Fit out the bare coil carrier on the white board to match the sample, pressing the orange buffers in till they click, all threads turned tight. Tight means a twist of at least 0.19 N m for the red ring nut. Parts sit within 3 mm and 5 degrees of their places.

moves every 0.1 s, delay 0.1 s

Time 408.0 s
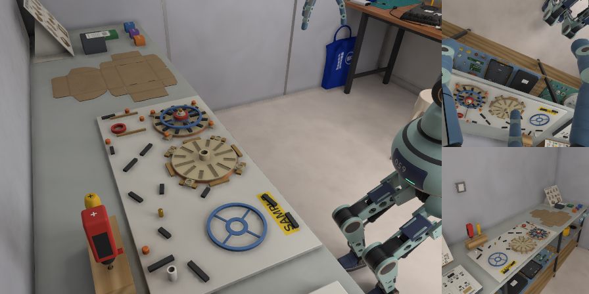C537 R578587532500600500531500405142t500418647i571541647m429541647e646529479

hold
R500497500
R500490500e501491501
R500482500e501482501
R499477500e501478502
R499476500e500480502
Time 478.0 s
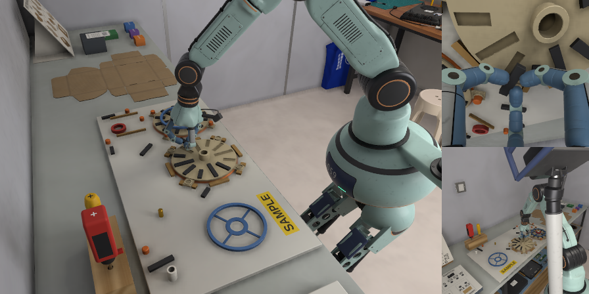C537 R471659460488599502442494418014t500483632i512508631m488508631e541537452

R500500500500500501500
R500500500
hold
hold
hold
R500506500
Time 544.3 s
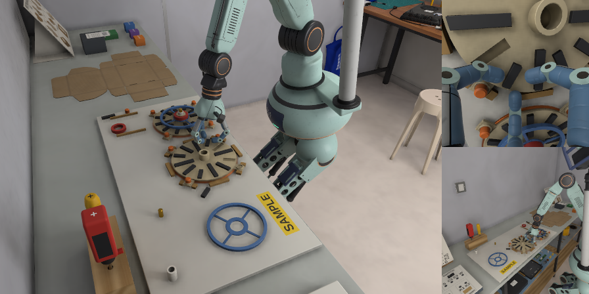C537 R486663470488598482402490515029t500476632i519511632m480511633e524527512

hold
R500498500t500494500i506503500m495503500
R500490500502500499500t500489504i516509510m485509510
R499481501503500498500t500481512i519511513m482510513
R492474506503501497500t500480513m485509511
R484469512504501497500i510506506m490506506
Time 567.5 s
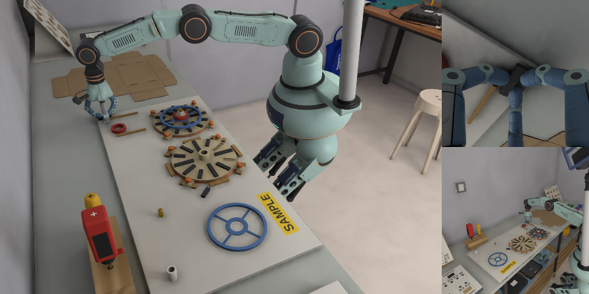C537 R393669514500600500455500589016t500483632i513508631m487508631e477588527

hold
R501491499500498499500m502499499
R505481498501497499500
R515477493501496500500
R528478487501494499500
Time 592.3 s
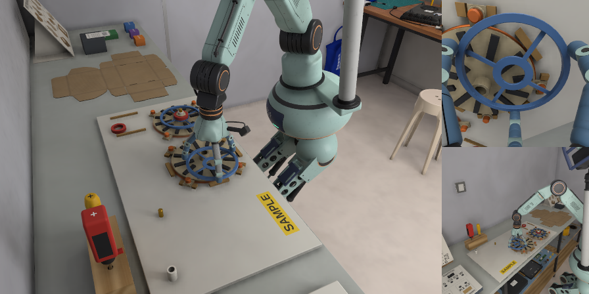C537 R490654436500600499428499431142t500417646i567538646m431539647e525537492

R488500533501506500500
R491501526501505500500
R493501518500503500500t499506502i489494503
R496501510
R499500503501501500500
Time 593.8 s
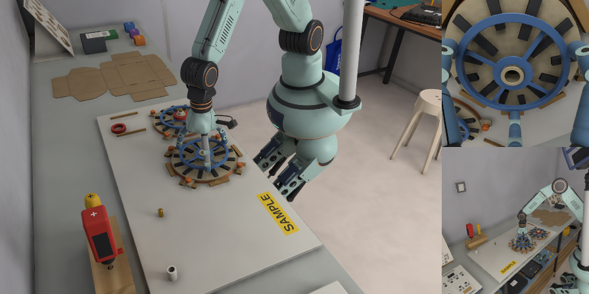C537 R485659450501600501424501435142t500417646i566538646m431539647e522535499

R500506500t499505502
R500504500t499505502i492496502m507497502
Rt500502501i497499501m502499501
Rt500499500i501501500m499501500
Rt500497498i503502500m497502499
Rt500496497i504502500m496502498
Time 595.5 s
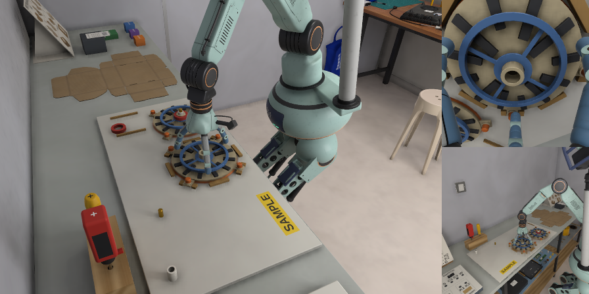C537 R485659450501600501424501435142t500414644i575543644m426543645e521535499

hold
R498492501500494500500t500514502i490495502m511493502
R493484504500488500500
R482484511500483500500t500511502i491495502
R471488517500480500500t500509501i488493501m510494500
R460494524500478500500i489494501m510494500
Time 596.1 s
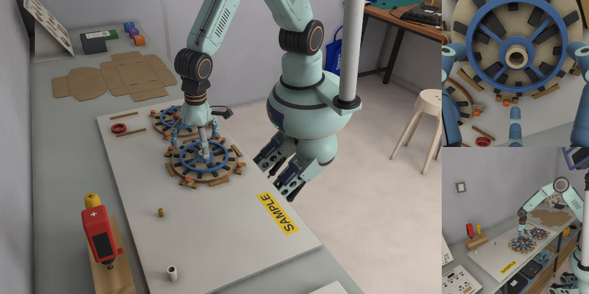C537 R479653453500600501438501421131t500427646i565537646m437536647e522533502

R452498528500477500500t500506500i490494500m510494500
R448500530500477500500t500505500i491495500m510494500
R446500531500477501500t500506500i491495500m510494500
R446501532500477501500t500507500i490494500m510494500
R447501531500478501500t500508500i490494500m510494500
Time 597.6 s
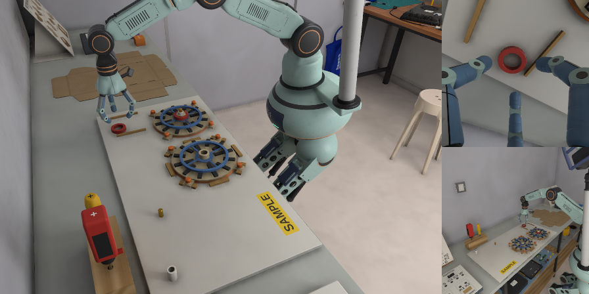C537 R411652494500600500548499412060t500459646i532519646m468518646e489559518

R500500500m497502501
hold
hold
R500504500
R499508500
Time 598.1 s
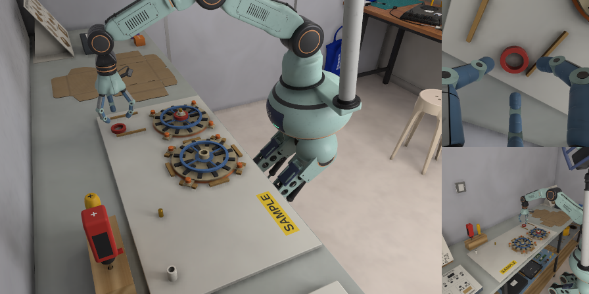C537 R410652494500600500548500412061t500461646i533520647m467519647e489560518

R498515500
R498520500
R499520500
R500517500
R500512500
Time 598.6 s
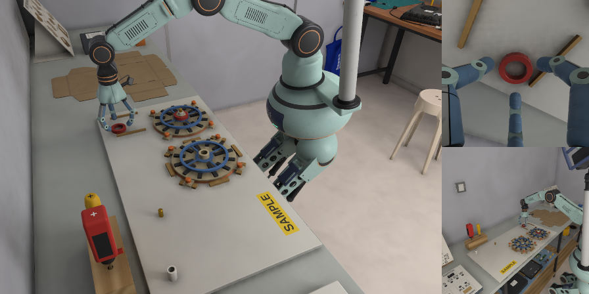C537 R410661494500600500548500412061t500461646i533520647m466519647e487564517

R500509500
R500505500
R500502500
R500501500
Rt500505500i496497500m505497500
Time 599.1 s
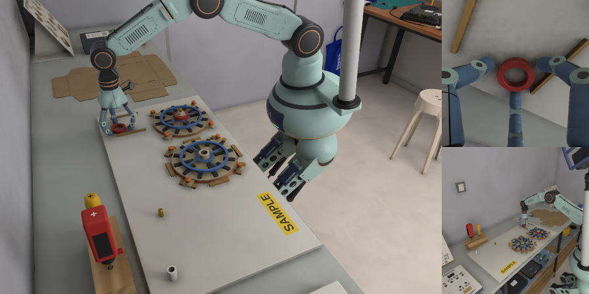C537 R410664494500600500548500412061t500461646i533520647m466519647e486566517

hold
Rt500505500
Rt500505500i496498500m505497500
Rt500504500i496498500
Rt500501500i499499500m502499500
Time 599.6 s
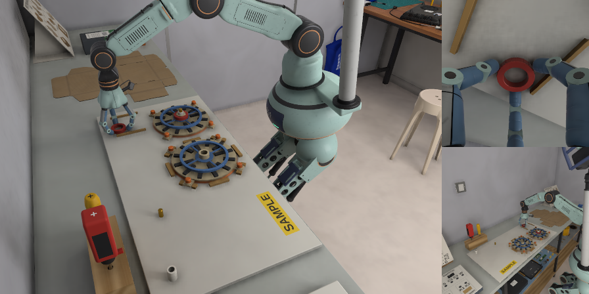C537 R410665494500600500548500412049t500468646i529517647m472516647e486566517

Rt500506498i491495497m509495497
Rt500512496i484491494m516491493
Rt500516494i480489491m520489491
Rt500514495i482490492m518490492
Ri483490493m517490493
Rt500512496i484491494m516491493
Ri485491494m515491494
R501498500500499500500
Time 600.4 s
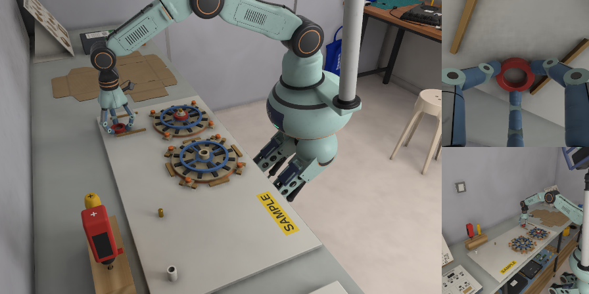C537 R410665494500600500548500412042t500471646i526515646m475514646e486566517

R502491499500493500500t500511496i485492495m514491494
R505482497500485500500
R515478491500477500500i486492495m514492494
R527479485501472500500
R540484478501471500500
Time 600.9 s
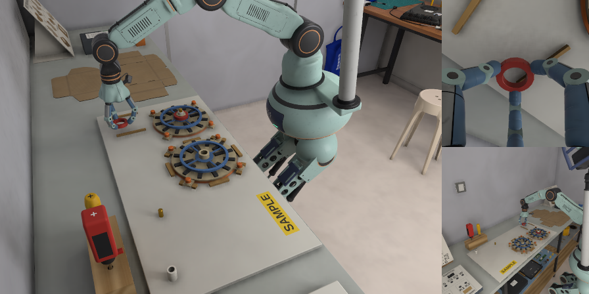C537 R415657491500600500569500428042t500471646i526515646m475514646e489560517

R548490473500471500500
R553496470500470499500
R554499470500471499500
R555500469500471499500t500510497i487492495m513492495
R555500469500471500500
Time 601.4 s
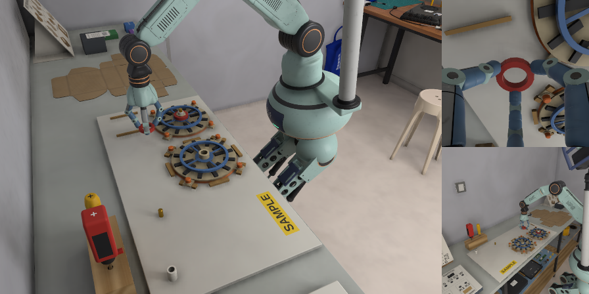C537 R441654476500600500597500475042t500471646i526515646m475514646e503543511

R555500468500470500500
R554500469500471499500i487493495
R551500471500471499500m512493495
R548500473500471499500i488493496
R542500477500471499500t500510497m512493496
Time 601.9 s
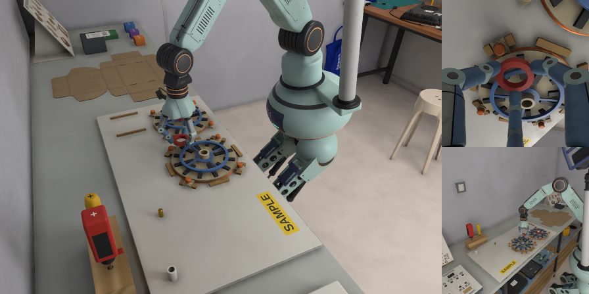C537 R470654459499600500595500531042t500471646i526515646m475514646e517535505

R534500482500472499500
R525500486500478499500
R518501489499485500500t500509497i489494496m511493496
R510501494499493500500t500508497m510494496
Ri490494496
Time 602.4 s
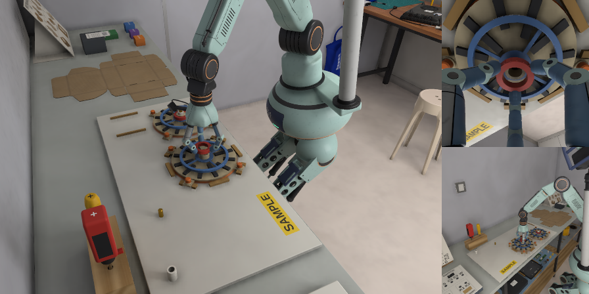C537 R485654451499600500575500566043t500471646i526515646m475514646e523532502

R499500500500500499500i491494497m509495497
Rm510494496
Rt500509497i489494496m511494496
Rm511493496
R500503501
R500506501500500501500
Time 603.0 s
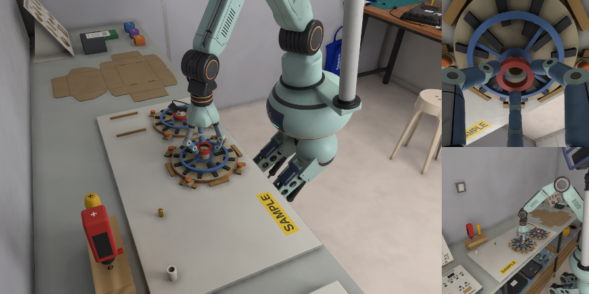C537 R485654451500600500575500566043t500471646i526515646m475514646e523532501

R500507500
R500506500
R499505500
R499504500
R500504500
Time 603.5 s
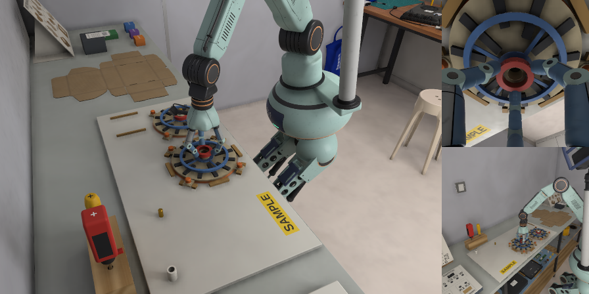C537 R485657451499600500575500566043t500471646i526515646m475514646e523533500

R500503500
hold
R500500500500504500500
R500500500500525500500
R500500499500547500500
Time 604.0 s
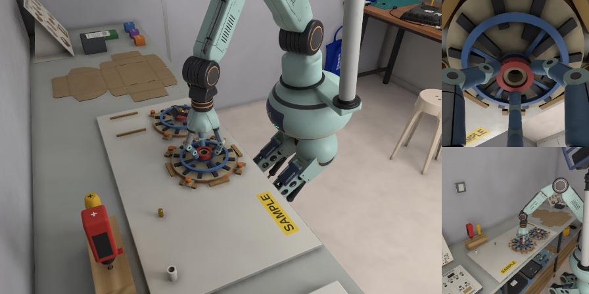C537 R485658451499600500577500564043t500471646i526515646m475514646e522534500

R500500499500557500500
R500500499500558500500
R499500499500560500500
R499500499500560500500
R499500499500560500500m509493496
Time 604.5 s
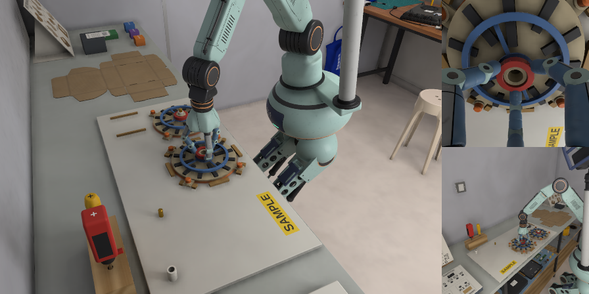C537 R485658451500600501595501470043t500471646i527515646m476515646e522534500

R499500499500558500500
R499501499500560500500
R499501500500559500500
R499500500500560500500t500510497i487494496m509492496
R499500500500560500500i486494495
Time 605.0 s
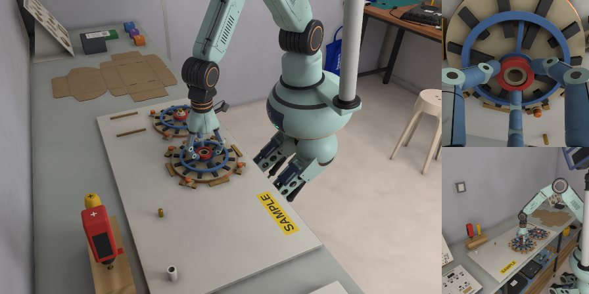C537 R485658451500600501516501401043t500470646i527514646m476514646e522535499

R499500500500559500500t500511496m510491496
R499500500500560500500i486495495m509492496
R499500500500560500500t500510497i487495496
R499500500500559500500
R499500501499559500500
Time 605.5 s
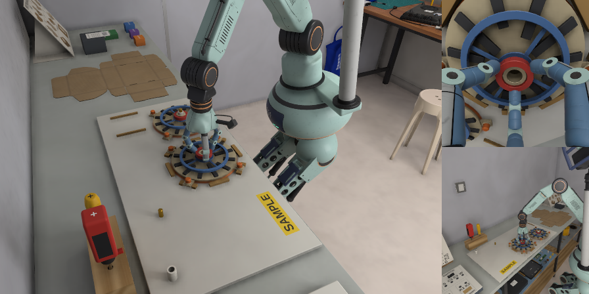C537 R485659451501600501417501444043t500470646i526514646m475513646e521535499

R499500501499559500500
R500500501500560500500i489495496m510494496
R500501501500560500500t500510497i490496497m509494497
R500501500500559500500t500509497m509495497
R500500500500559500500i491496497
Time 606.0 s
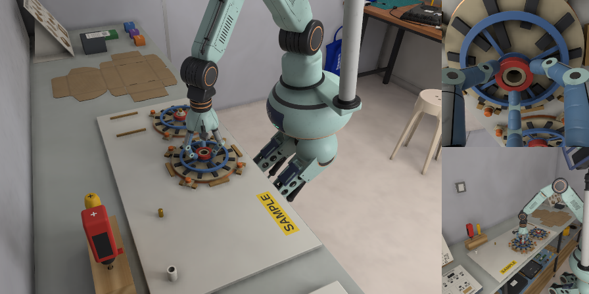C537 R484659451501600500413501549043t500470646i526514646m475513646e521534500

R500500500500559500500m509495497
R500500500500560500500i492495497
R500500500500559500500
R500501500500555501500
R500500500501534501500
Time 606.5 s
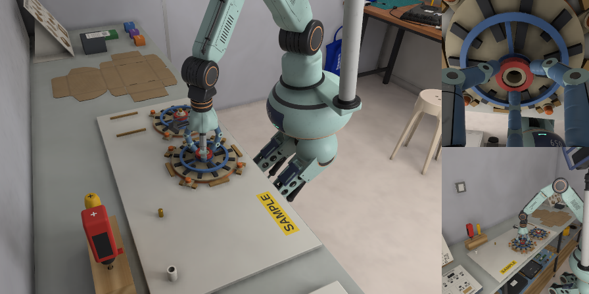C537 R485659451500600499516501599043t500470646i526514646m475514646e522534500

R500500500500513500500
Rt500509497i491495497m509493496
R499500500500500500500
Ri490494496m510493496
Rt500507497i492496497m508495497
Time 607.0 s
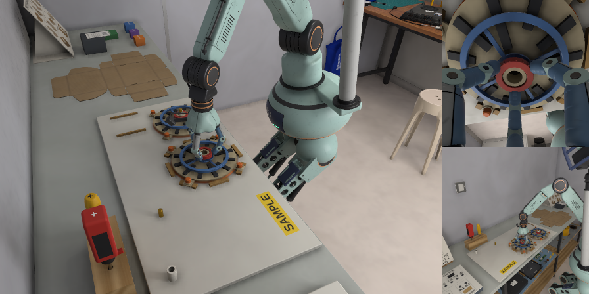C537 R485659451500600500536500593043t500470646i526515646m474514646e522534500

Rt500502499i498498499m503498499
Rt500499500i501500500m499500500
Rt500497500i503501500m498501500
Rt500496500i504502500m497502500
hold
Ri502501500
Rm498501500
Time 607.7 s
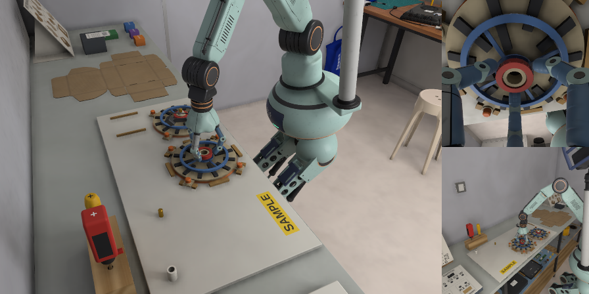C537 R485659451500600500536500593052t500466646i530517646m471516646e522534500

R501500500500496500500m499501500
R500500499501475500500i500501500m499501500
R500499498501453500500t500499500m499501500
R500499499501444499500
R500499500500442499500
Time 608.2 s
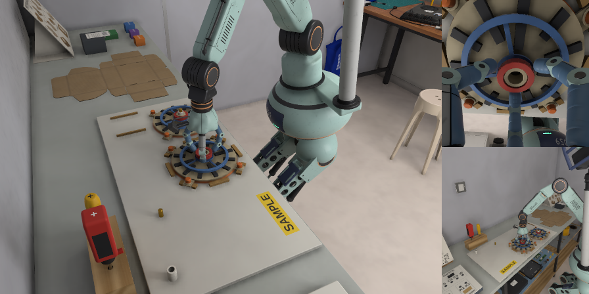C537 R485658450500600501490499599054t500465646i530518646m469517647e522534499

R500500501500441500500
R500500501500441500500
R500500500500441500500
R500500500500440500500
R500500500500440500500
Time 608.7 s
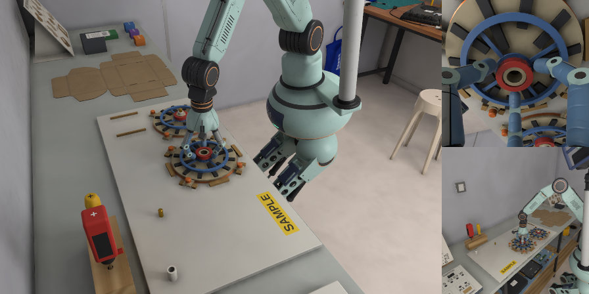C537 R485658451500600501406499535054t500465646i530518646m469517647e522534499

R500500500500441499500
R500500500500441499500
R500500500500440500500
R500500500500441500500
R500500500500441500500
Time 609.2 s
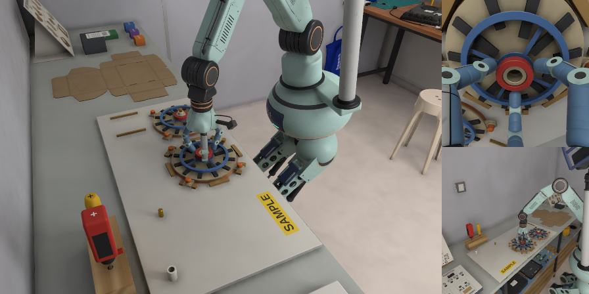C537 R485658451500600500427500432054t500465646i530518646m469517647e522534500

R500500500500440500500
R500500500500442500500
R500500500500441500500
R500500500500441500500
R500500500500441500500
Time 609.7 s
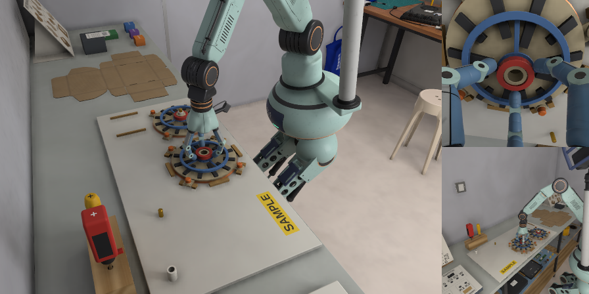C537 R485658451500600500529500404054t500465646i530518646m469517647e522534500

R500500500500442500500
R500500500500441500500
R500500500500441500500
R500500500500440500500
R500500500500442500500
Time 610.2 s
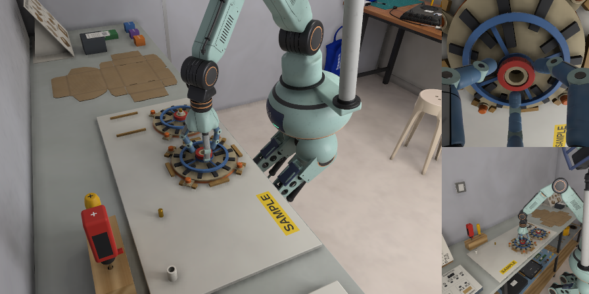C537 R485658451501600501600500495054t500465646i530518646m469517647e522534500

R500501500500441500500
R500501500500445500500t500504500i497498500m504498500
R500500500500465500500
Ri497498500m504498500
Rt500499500i500499500m501500500
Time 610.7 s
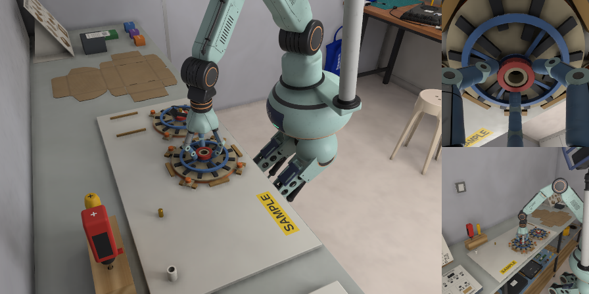C537 R485658451500600501576499564048t500468646i528516646m472516647e522535499

Rt500506499i492495498m509495497
Rt500516495i480489492m520489491
Rt500524491i471484485m529483484
Rt500521491i474485486m527485485
R500500500500504500500t500518493i477487488m524487488
